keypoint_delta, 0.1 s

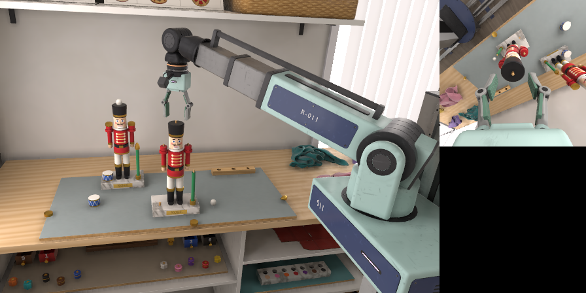R -116 347 1076, 0 100 0, -96 0 29, 60. Base. Camera 705, 2 38 92, 100 -6 0

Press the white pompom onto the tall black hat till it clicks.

R519495522477500508523500493
